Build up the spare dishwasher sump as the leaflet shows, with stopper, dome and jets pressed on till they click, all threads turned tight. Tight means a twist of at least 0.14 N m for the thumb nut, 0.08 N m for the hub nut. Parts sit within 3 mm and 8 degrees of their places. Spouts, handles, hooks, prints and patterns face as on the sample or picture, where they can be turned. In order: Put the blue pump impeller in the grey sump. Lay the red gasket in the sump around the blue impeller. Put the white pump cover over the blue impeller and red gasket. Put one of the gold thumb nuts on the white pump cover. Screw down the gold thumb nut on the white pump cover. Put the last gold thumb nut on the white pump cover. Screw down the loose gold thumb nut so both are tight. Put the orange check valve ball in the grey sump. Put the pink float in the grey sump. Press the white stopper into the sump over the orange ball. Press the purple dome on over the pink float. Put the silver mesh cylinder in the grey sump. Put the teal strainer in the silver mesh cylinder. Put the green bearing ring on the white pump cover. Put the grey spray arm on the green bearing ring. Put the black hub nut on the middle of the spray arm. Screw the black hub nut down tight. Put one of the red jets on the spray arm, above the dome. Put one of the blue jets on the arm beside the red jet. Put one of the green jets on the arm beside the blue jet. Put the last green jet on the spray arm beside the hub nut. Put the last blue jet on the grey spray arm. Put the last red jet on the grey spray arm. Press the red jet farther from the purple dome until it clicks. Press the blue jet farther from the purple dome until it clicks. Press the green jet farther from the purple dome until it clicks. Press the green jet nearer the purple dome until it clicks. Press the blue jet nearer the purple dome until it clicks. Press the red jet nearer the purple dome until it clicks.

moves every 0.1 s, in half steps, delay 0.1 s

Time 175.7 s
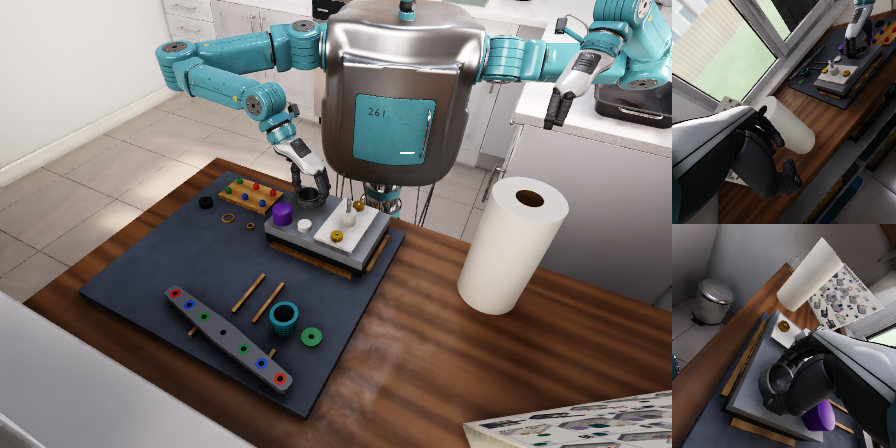C544 R488643419499600498578499437044t515517624i524576625m506577626e411594477 L606595415500600500562499579013t517473606i518434608m507457574e675583466

Ri500501500m500501500
Rt500499500i500502500m500502500
Rt500499500i500503500m500503500
Rt500498500i500503500m500503500
Rt500495500i500505500m500505500
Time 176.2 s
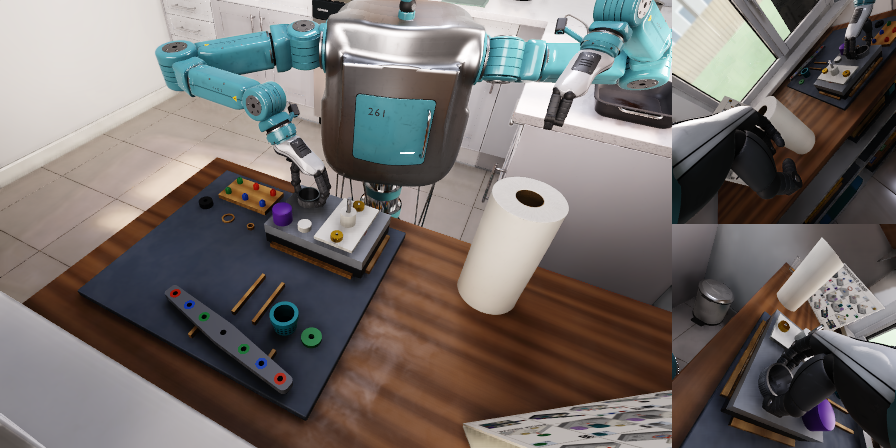C544 R488643419499600498578499437049t515515624i524578625m506579626e411594477 L606595415500600500562499579013t517473606i518434608m507457574e675583466

hold
Ri500503500
hold
hold
hold
R500480500i500501500
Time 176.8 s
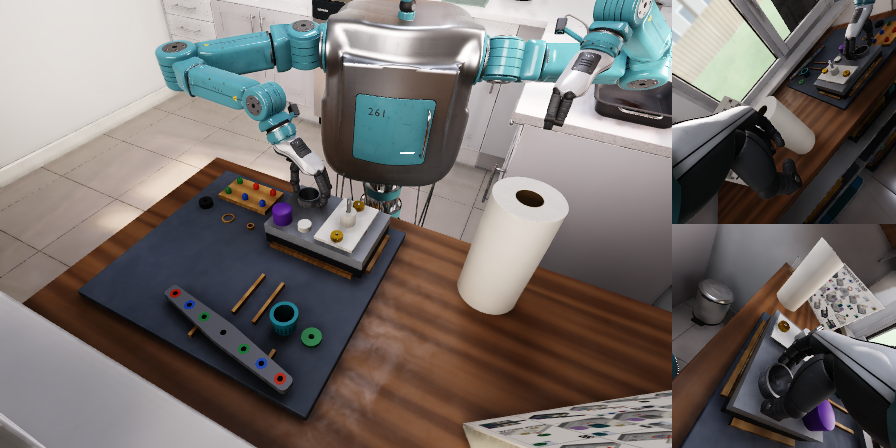C544 R488643419499600498578499437059t515510624i524583625m506584626e411594477 L606595415500600500562499579013t517473606i518434608m507457574e675583466

R500456498
R499432482500502500500
R497424462500504500500
R494448430500506500500
R492482404500510500500
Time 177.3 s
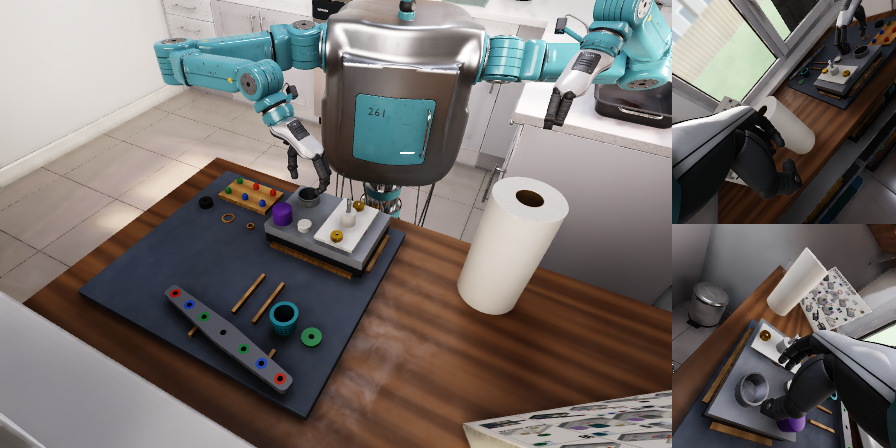C544 R487629413499600498577499436059t515510624i524584625m506584626e411590474 L606595416500600500562500579013t517473606i518434608m507457574e675583466

R491508392502512500500e529500439
R491518390500512500500
R489524391498512500500
R489526391500510500500
R489526391500510500500
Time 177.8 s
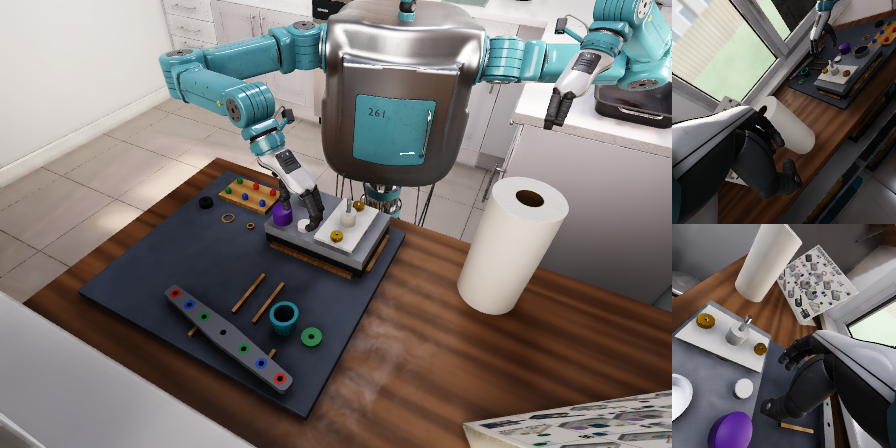C544 R485631385500600500570500428059t515510624i524584625m506584626e420591458 L606595415500600500562499579013t517473606i518434608m507457574e675583466

R491526390498512500500
R489526391498512500500e559506441
R489526391498512500500
R489524393498512500500
R492526402498510502500
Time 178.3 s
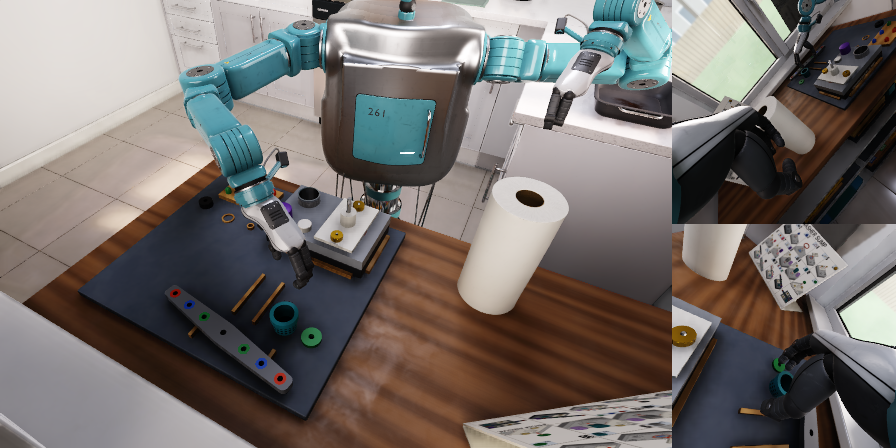C544 R482637357501600500562500422059t515510624i524584625m506584626e435594441 L606595415500600500562499579013t517473606i518434608m507457574e675583466

R494528430498508502500
R495530462
R495520484
hold
hold
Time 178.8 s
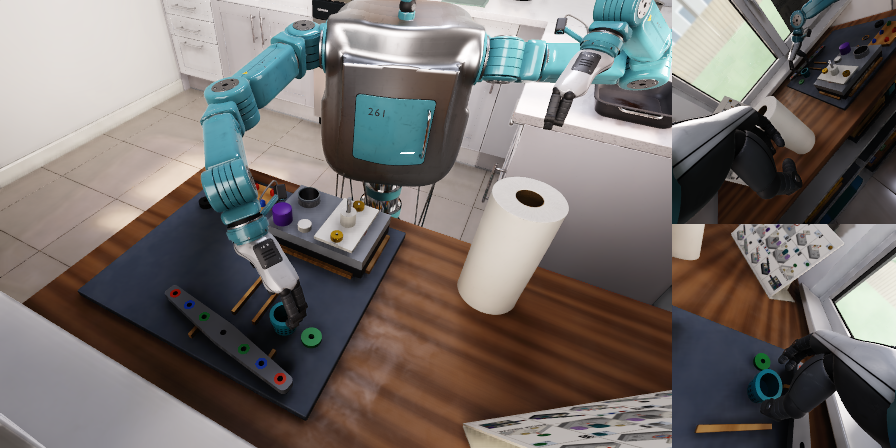C544 R481643344500600500559500419059t515510624i524584625m506584626e450596432 L606595415500600500562499579013t517473606i518434608m507457574e675583466

R500502500
hold
hold
hold
R500514500
R500528500
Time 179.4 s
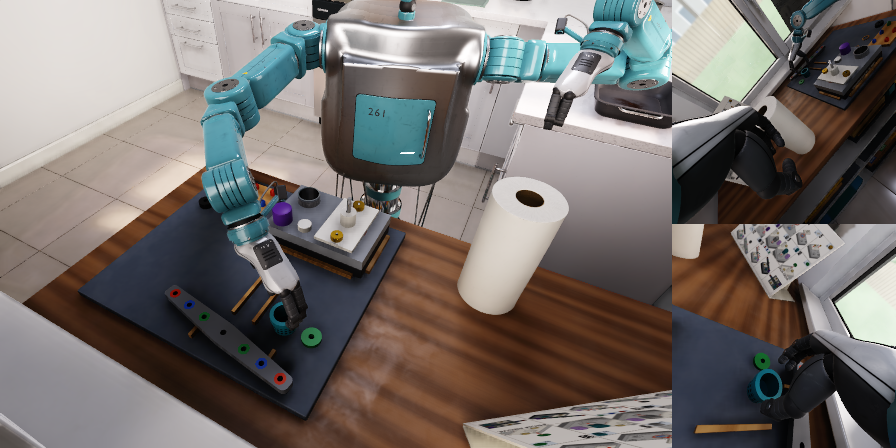C544 R481643344500600500559500419059t515510624i524584625m506584626e449596432 L606595415500600500562499579013t517473606i518434608m507457574e675583466

R502534500
R502530500502500500500
R500520500
hold
hold
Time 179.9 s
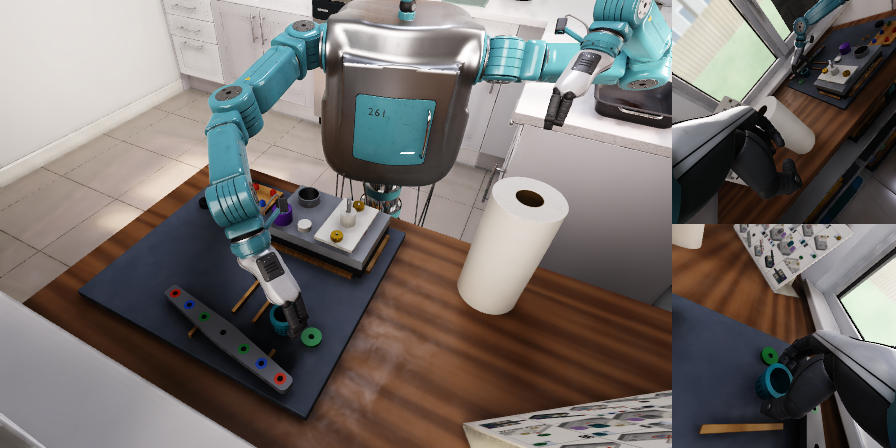C544 R481650344500600501559501419059t515510624i524584625m506584626e451600432 L606595415500600501562499579013t517473606i518434608m507457574e675583466

hold
Rt500505500i500495500m500495500
hold
Rt500505500i500495500m500495500
Rt500504500i500495500m500494500
Rt500504500i500495500m500494500
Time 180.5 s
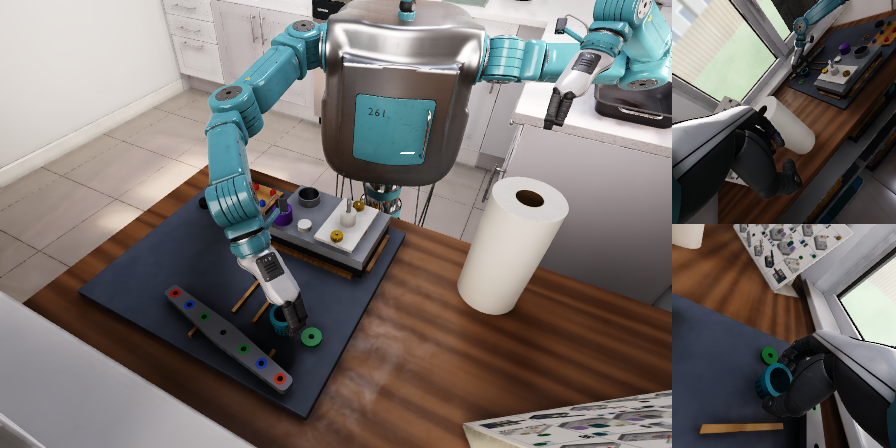C544 R481650344500600501559501419048t515515624i524578625m506578626e451600432 L606595415500600500562499579013t517473606i518434608m507457574e675583466

Rt500499500i500495500m500499500
Ri500499500m500499499
Rt500505500i500499500m500497499
Rt501511499i499497500m500494499
Rt501514498i499495499m500494498
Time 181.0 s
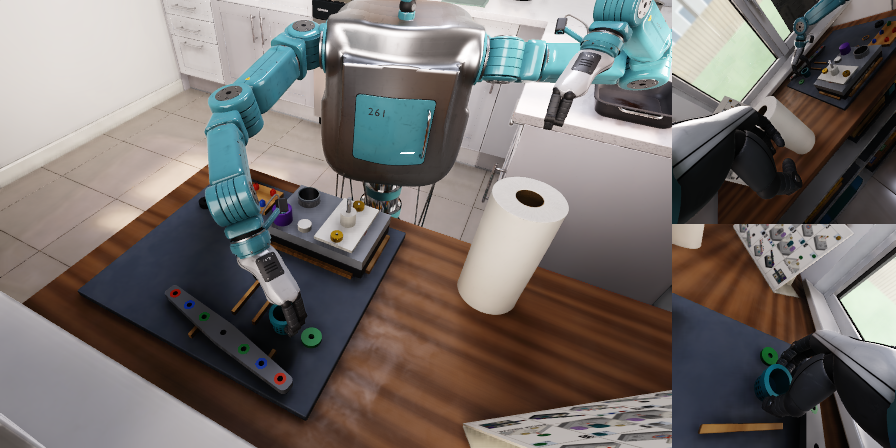C544 R481650344500600501559501419045t515515624i524576626m506575625e451600432 L606595415500600501562499579013t517473606i518434608m507457574e675583466

R500488502
R500468506t501513498i499494499m500492498
R502452524498498500500e461474515
R505448558500494500500t500512498e431472536
R507450588500492498500
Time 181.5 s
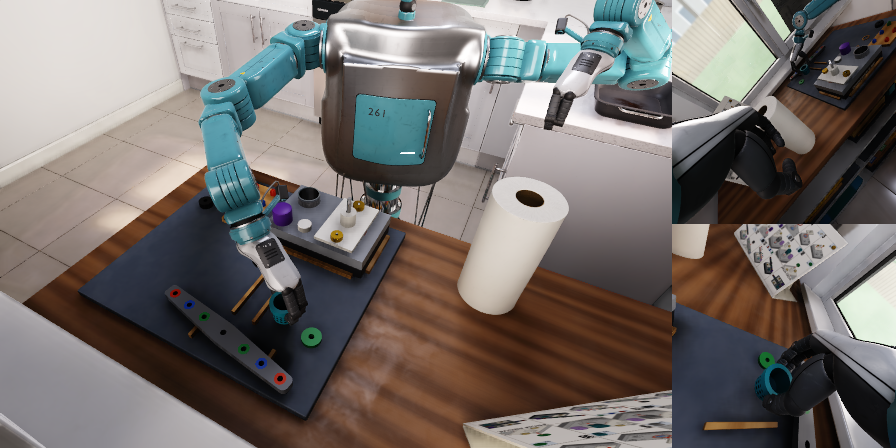C544 R481643348500600500560500420044t516516624i524575625m506575625e447597433 L607595415500600501562499579013t517473606i518434608m507457574e675583466

R508456602500490498500
R511460605502488500500
R511460607502488500500
R511460607502490500500e445480559
R509462608502490500500e451478558
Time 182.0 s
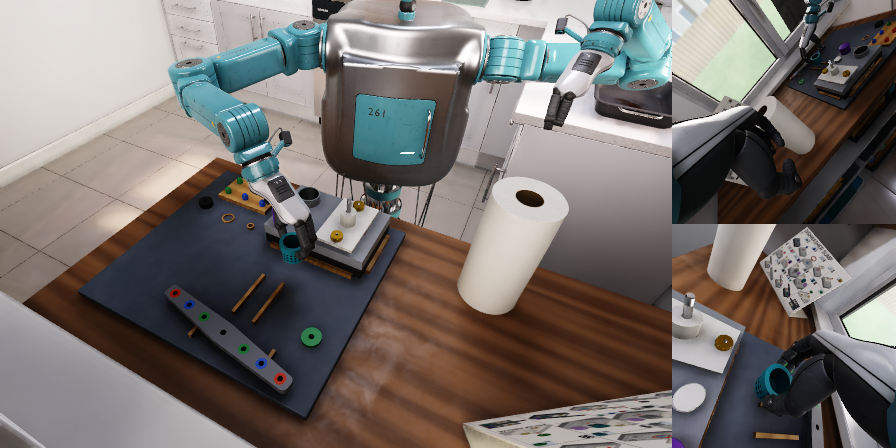C544 R484631377500600499567500426044t515516624i524575625m506575625e424591452 L606595415500600501562499579013t517473606i518434608m507457574e675583466

R509462608502488498500e457482558
R511462607502488498500e462484555
R511460607502488500500
R509462608502488500500
R508484600502490500500
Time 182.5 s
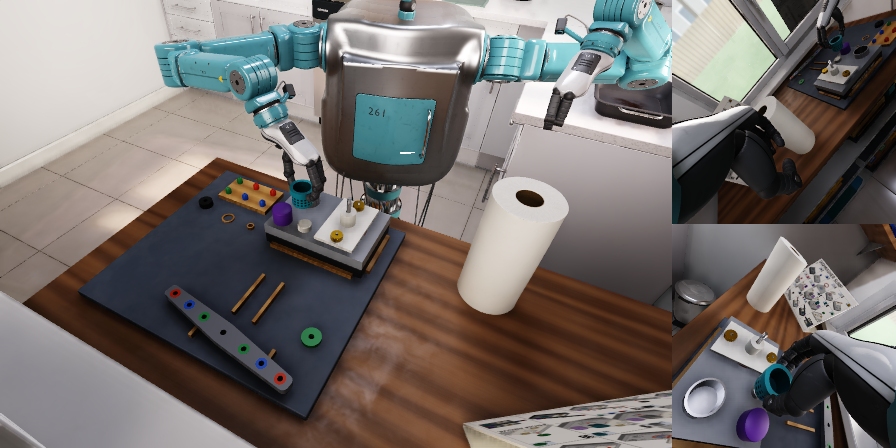C544 R487622403500600499574500433044t515516624i524575625m506575625e416588464 L606595415500600501562499579013t517473606i518434608m507457574e675583466

R507522586500490500500
R507546562
R504548530502496500500
R501536508
R500518500
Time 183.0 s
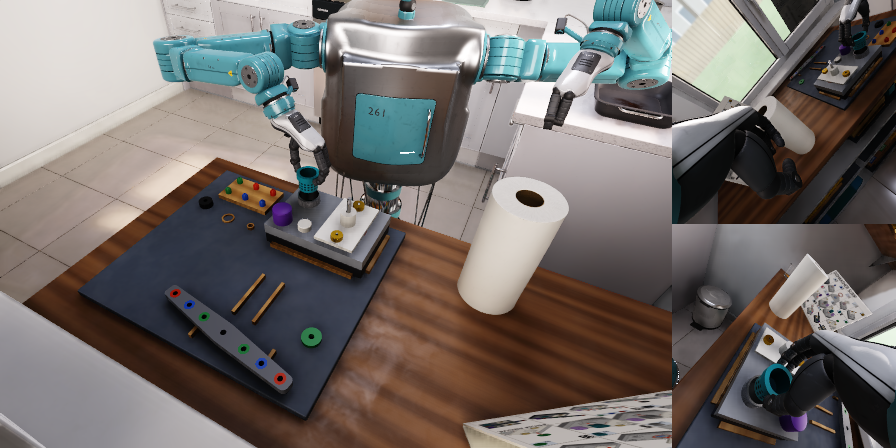C544 R488629419500600499578500437044t515516624i524575625m506575625e411589475 L606595416500600501562499579013t517473606i518434608m507457574e675583466

hold
hold
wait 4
R500502500
R502506498502500500500t499513498i500494499
R502510498
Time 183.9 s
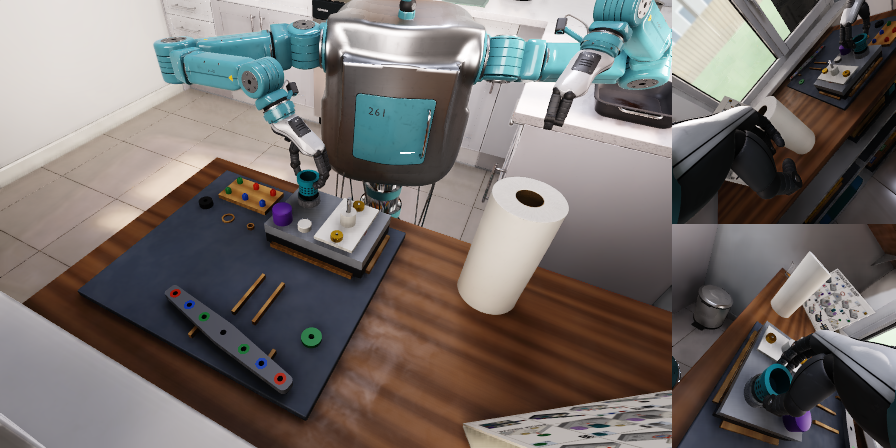C544 R488631419500600500578500437044t515516624i524575625m506575625e411591475 L606595415500600500562499579013t517473606i518434608m507457574e675583466

R500512498502500500500
R500512500
R500510500
R500510502
R500512500
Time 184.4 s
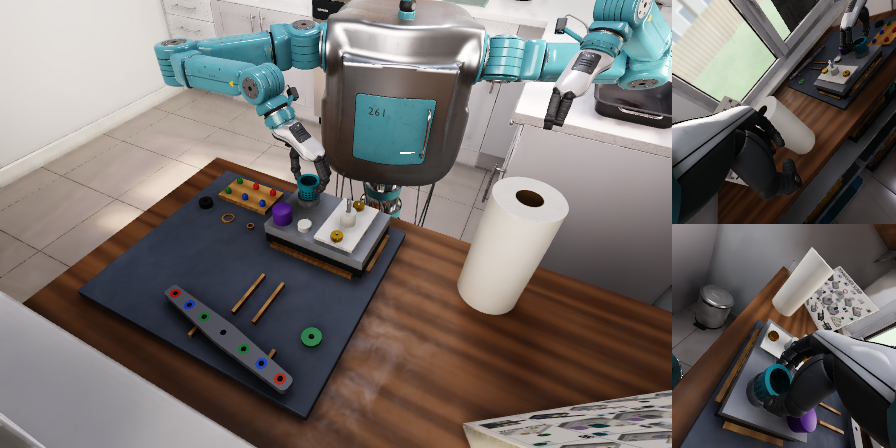C544 R488633418500600501578501437044t514516624i524575625m506575625e411592475 L606595415500600500562499579013t517473606i518434608m507457574e675583466

R500512500
R500510500
R500510500
R500510500
R500512500t501513498i499495499
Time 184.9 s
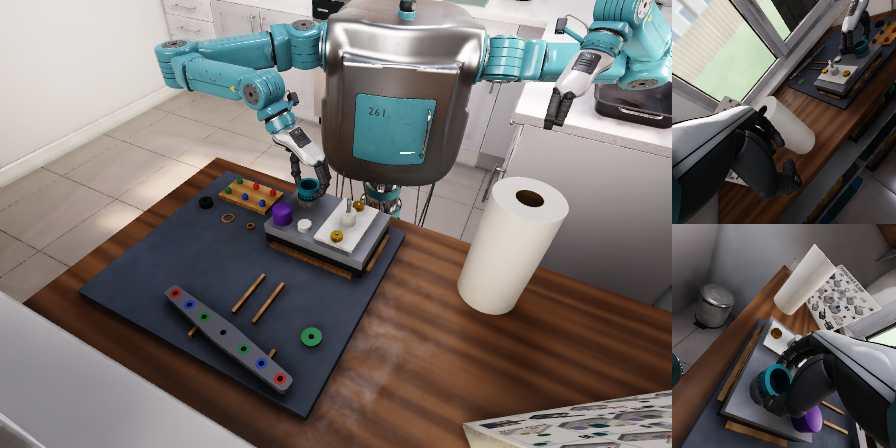C544 R488636418500600501578501437044t514516624i524574625m506575625e411593475 L606595415500600500562499579013t517473606i518434608m507457574e675583466

R500512500
R500510500
R500510500
R500508500
hold
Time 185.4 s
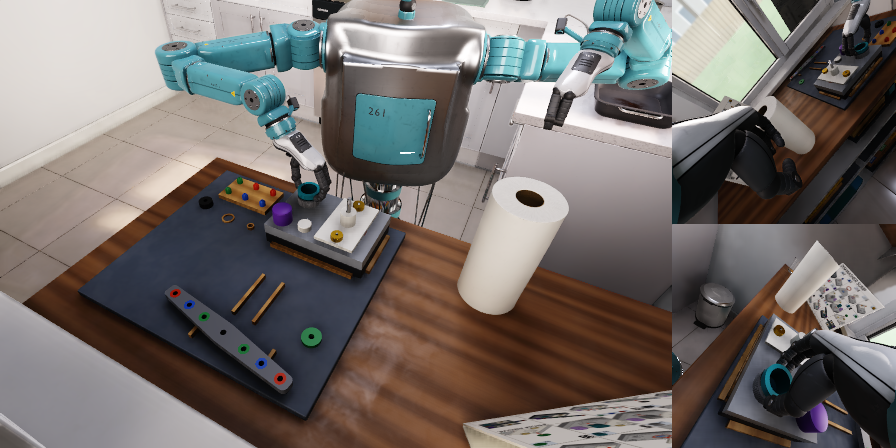C544 R488639418500600501578501437044t514516624i524575625m506575625e411594475 L606595415500600500562499579013t517473606i518434608m507457574e675583466

R500502500
Rt502513499
hold
Rt501510499i500496500m500495499
Rt500503500i500499500m500498500
Rt499500500i500501500m500501500
Rt499499500i500501500m500501500
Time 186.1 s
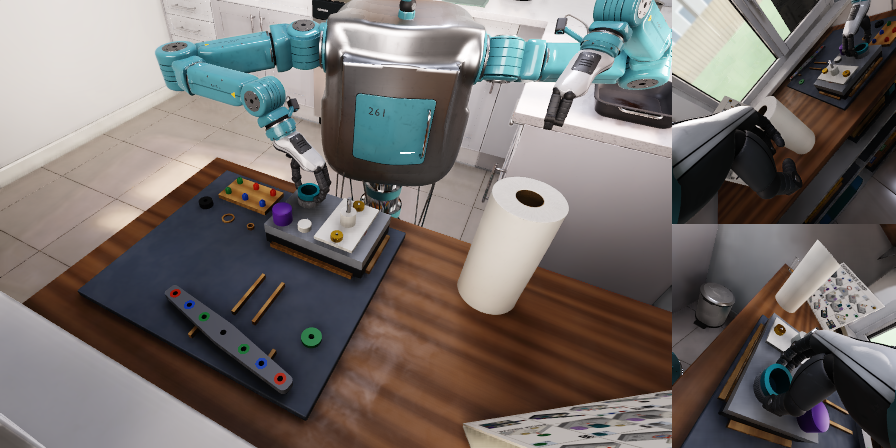C544 R488639418500600501578501437045t515515624i524575625m506575625e411594475 L606595415500600500562499579013t517473606i518434608m507457574e675583466

Rt499498500i500502500m500502500
Rt500498500i500502500m500502500
Rt500495500i500506500m500507500
Ri500506500
Rt501498500
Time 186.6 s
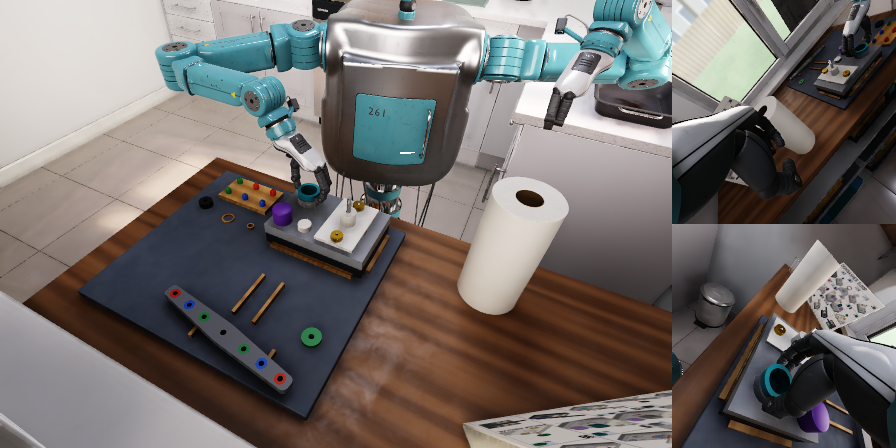C544 R488639418500600501578501437055t514511625i524580625m507581626e411594475 L606595415500600500562499579013t517473606i518434608m507457574e675583466

Ri499502500
hold
Ri500501500
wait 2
R500482500t500501500i500499500m500499500
R500462498
R502446478500506500500e505476482
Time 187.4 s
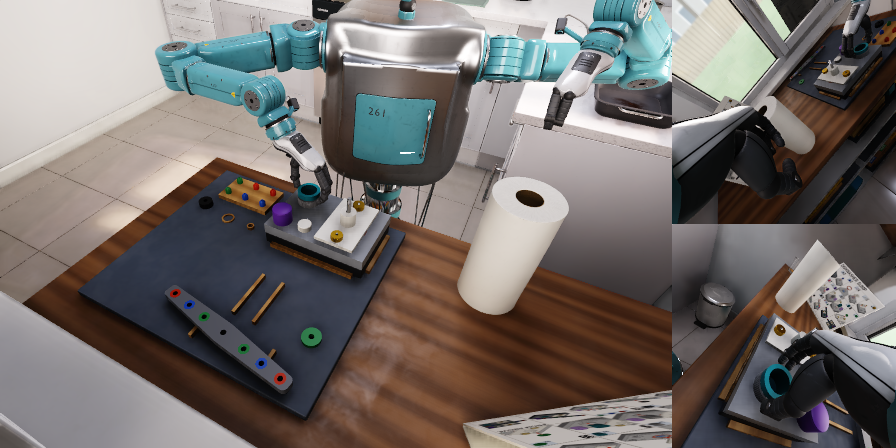C544 R488638418500600501578501437058t515510625i524584625m507584626e411593475 L606595415500600501562499579013t517473606i518434608m507457574e675583466

R504446454500514500500
R504474427500520500500
R505506409500526500500
R506526399500528500500
R508530399498528500500
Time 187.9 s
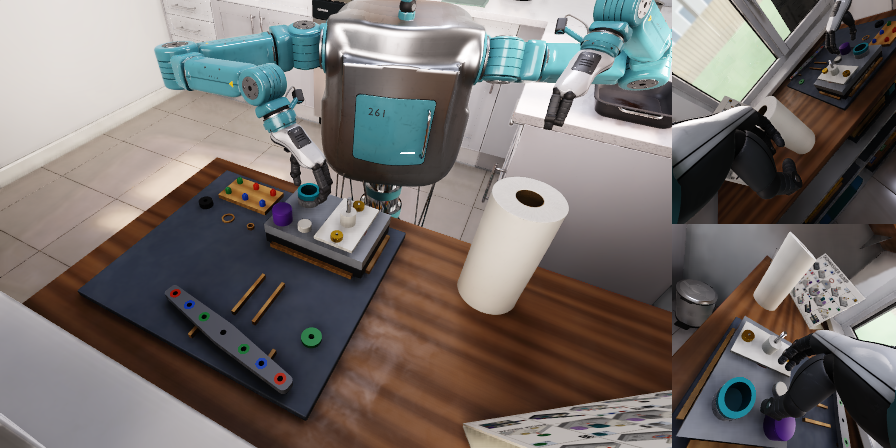C544 R489630402500600501566501425057t515510625i524583625m507583626e417591462 L606595415500600500562499579013t517473606i518434608m507457574e675583466

R508530399498528500500e539508443
R508530399498528500500e545506442
R506530399498530500500
R506530399498530500500
R506530399498528500500
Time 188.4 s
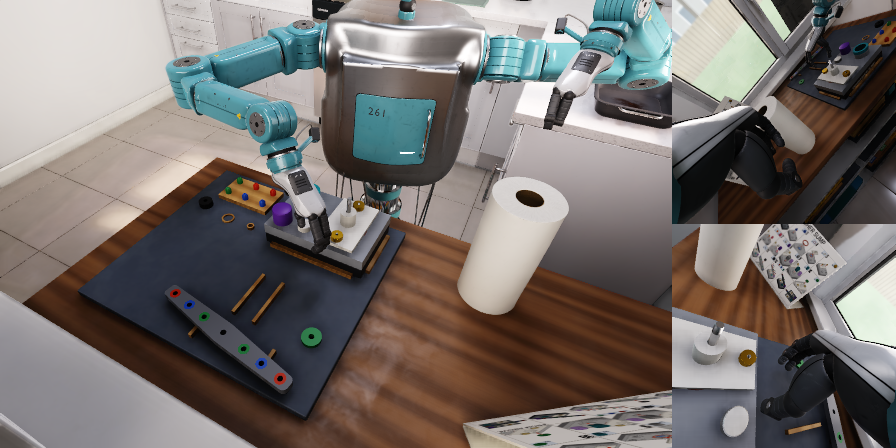C544 R491637378501600502548501412057t515510625i524583625m507583626e426593449 L606595415500600500562499579013t517473606i518434608m507457574e675583466

R508530399498528502500
R508530397496528502500
R506530399496528500500e580508447
R506530403498528500500e587508455
R505528413498524500500e591508458
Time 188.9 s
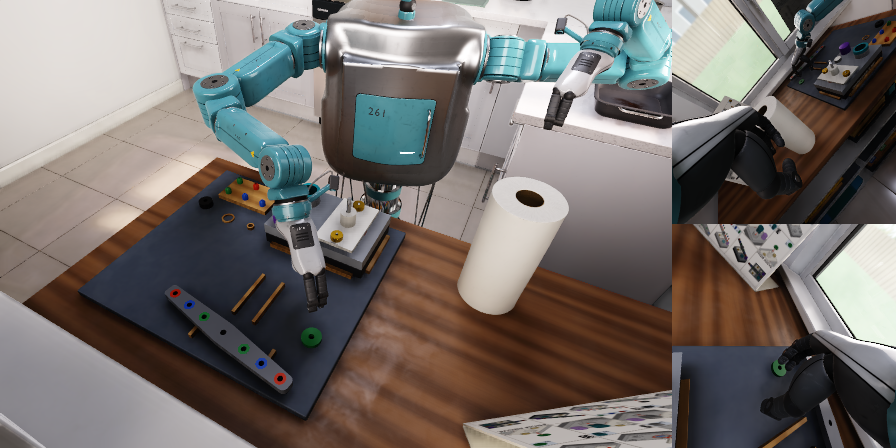C544 R492645352501600501524501403057t515510625i524583625m507583626e445596435 L606595415500600500562499579013t517473606i518434608m507457574e675583466

R503532440498516502500
R501532468496510502500
R499522488
hold
hold
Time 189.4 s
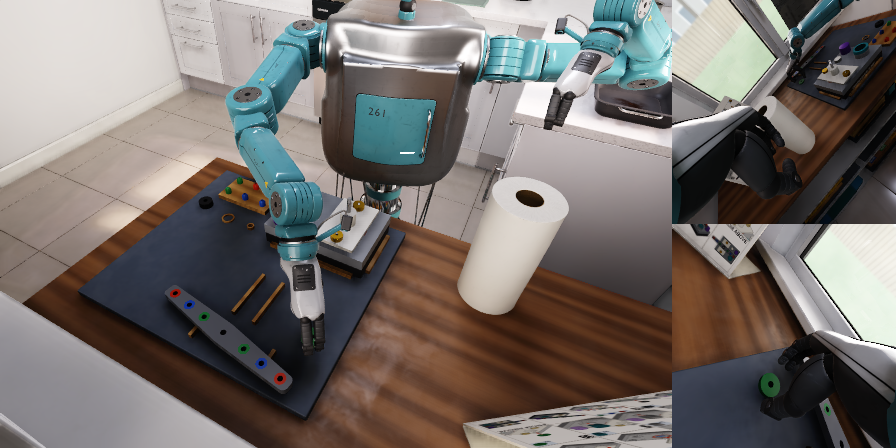C544 R493652338500600500511500401057t515510625i524583625m507583626e460599428 L606595415500600500562499579013t517473606i518434608m507457574e675583466

R500500500500500500500
hold
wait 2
Rt500505500i500495500m500495500
hold
Ri500496500
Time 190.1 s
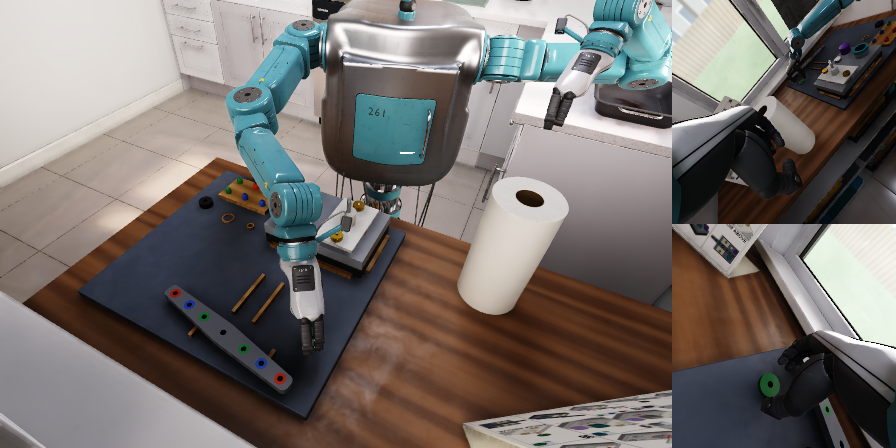C544 R493652338500600500511500401052t515513625i524580625m506580626e460599428 L606595415500600501562499579013t517473606i518434608m507457574e675583466

Rt500502500
Rt500506499i500497499m500496499
Rt500501500i500499500m500498500
R500506500m500501500
R500518498m500502500
R500526498m500501500
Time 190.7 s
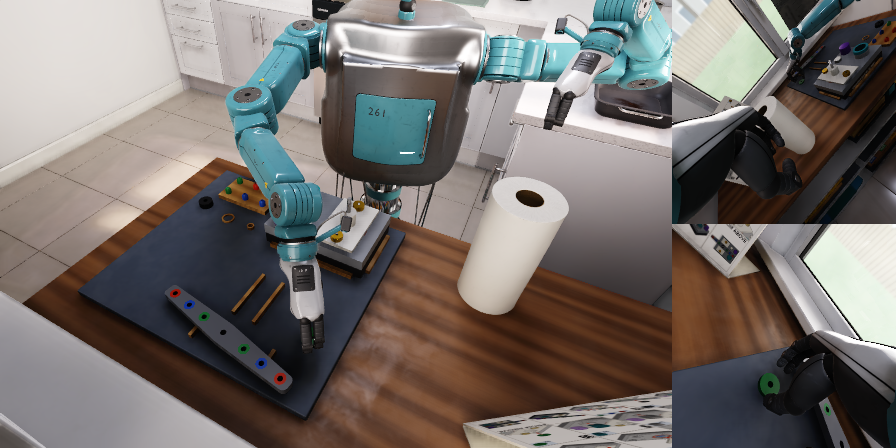C544 R493652338500600500511500401044t515517624i524577625m506576625e460599428 L606595415500600500562499579013t517473606i518434608m507457574e675583466

R502526500
R500518500
R500510500
hold
hold
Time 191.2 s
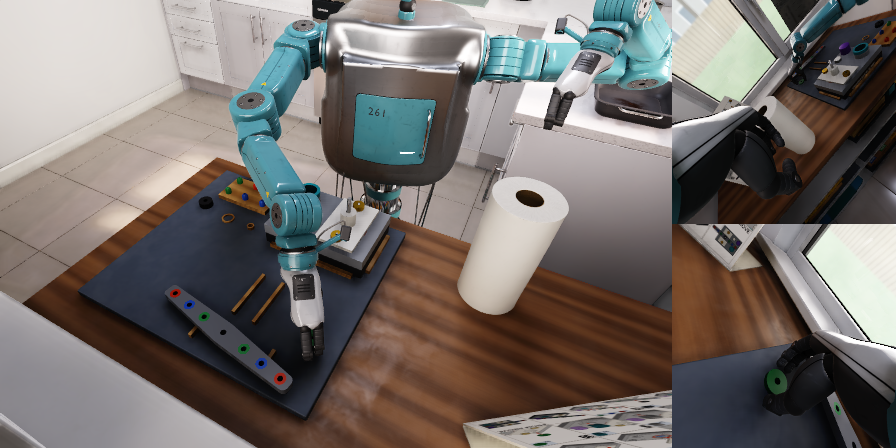C544 R493657338500600500511500401046t515516625i524577625m506577625e461602428 L606595416500600500562500579013t517473606i518434608m507457574e675583466

Rt500505500i500495500m500495500
hold
Ri500495500m500495500
Rt500506500i500495500m500495500
Ri500495500m500495500
Rt500506500i500494500m500495500
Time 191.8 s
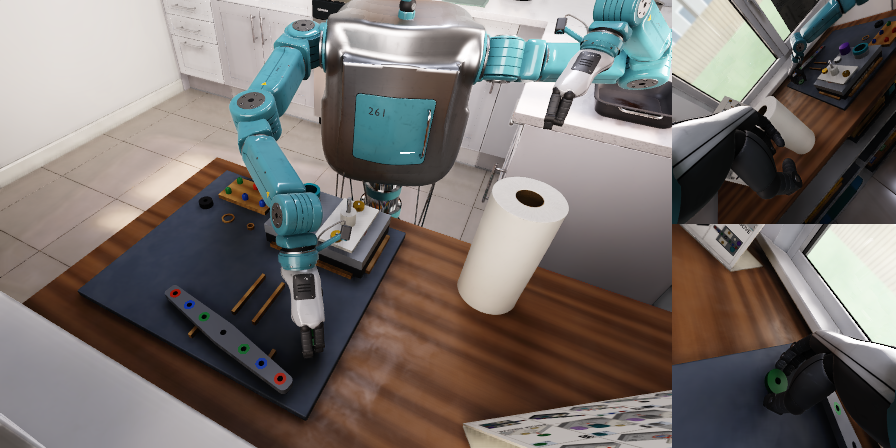C544 R493657338500600500511500401037t515518625i524570626m506570625e461602428 L606595416500600500562500579013t517473606i518434608m507457574e675583466

Rt500507499i500494500m500495500
Rt500508499i500494500m500495500
Rt500503500i500499500m500495500
Rt501506499i499498499m500498499
Rt501511498i499496498m500497498
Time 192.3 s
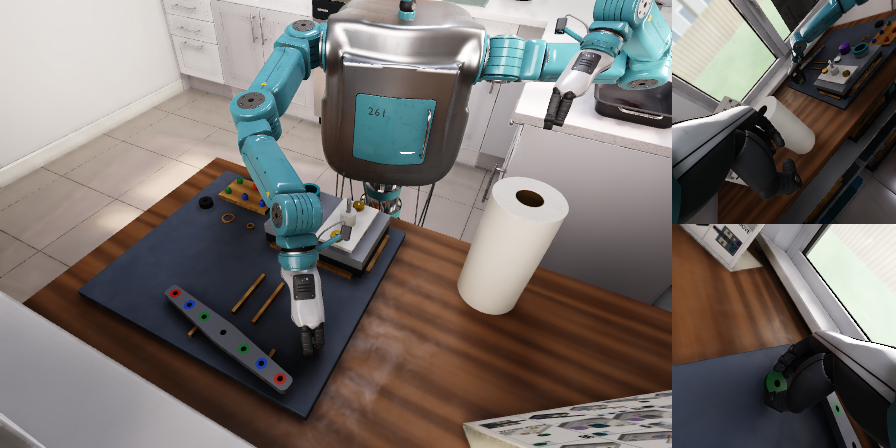C544 R493657338500600500511500401030t515520625i524564626m507565626e461602428 L606595416500600500562499579013t517473606i518434608m507457574e675583466

hold
R500492502t501512498m500496499
R500474504t501511498
R506454522i499495499
R514442553
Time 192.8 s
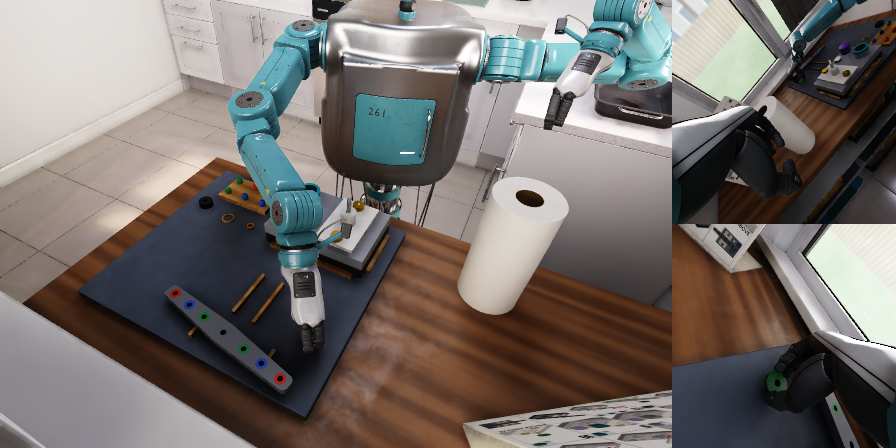C544 R493654339500600500511500401029t515521625i524565625m507566626e458599429 L606595415500600501562499579013t517473606i518434608m507457574e675583466

R520442579e430466524
R523444590
R526446594
R526444594
R526444594
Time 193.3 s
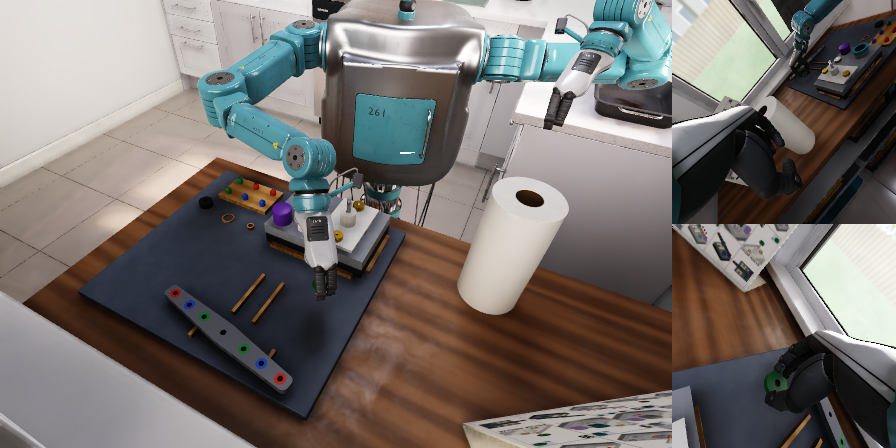C544 R499640357500600499511499401029t515521625i524565625m507566626e444593435 L606595415500600501562500579013t517473606i518434608m507457574e675583466

R526444594e473466516
R526446594e481460514
R526446594e487466511
R526446592e491470509
R525450590e495468506
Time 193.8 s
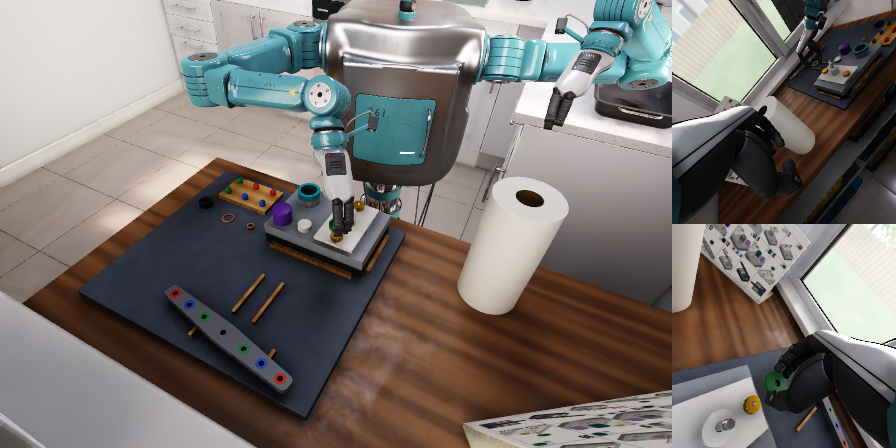C544 R505626382500600499510499401029t515521625i524565625m507566626e437585440 L606595415500600501562500579013t517473606i518434608m507457574e675583466

R520472573
R512504543
R506520520
R502514506m499495498
hold
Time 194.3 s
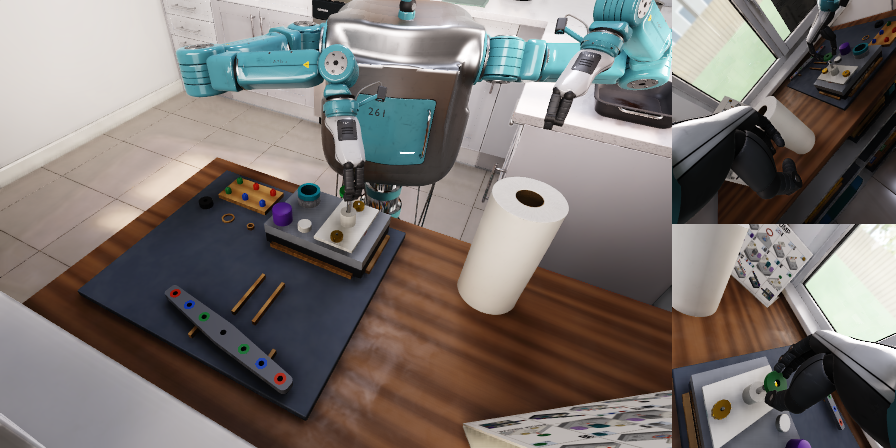C544 R510621397500600500510500401029t515521625i524565625m507566626e436582441 L606595415500600501562499579013t517473606i518434608m507457574e675583466

hold
hold
hold
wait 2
R502502498500500502500
R502506496
